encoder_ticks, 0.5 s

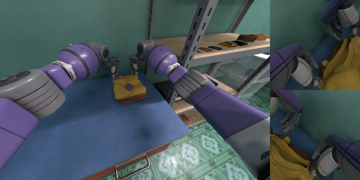R joints 106 18 -47 51 48 -70 8, 746 -155 854, -3 0 -100, 97 23 -3, 23, tips 15 28 125, 21 66 126, 4 66 125, -13 66 122. L joints 120 1 -81 35 71 -57 16, 742 -19 855, -3 0 -100, -94 35 2, 24, tips 15 -27 124, 21 -67 125, 4 -67 125, -13 -67 122. Torso joints 303. Base. Head -14 41. Camera 200 -21 1192, 73 -19 -66, -25 -97 0
3257,2257,1514,2626,2591,1250,2136,23,15,28,125,21,66,126,4,66,125,-13,66,122,3411,2056,1132,2445,2857,1400,2227,24,15,-27,124,21,-67,125,4,-67,125,-13,-67,122,303,0,0,2048,1885,2517

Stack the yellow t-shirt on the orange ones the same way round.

3253,2253,1522,2625,2554,1346,2135,30,15,24,125,21,70,126,4,70,125,-13,70,122,3415,2057,1119,2445,2796,1481,2246,31,15,-24,124,21,-70,125,4,-70,125,-13,-71,122,303,0,0,2048,1884,2517
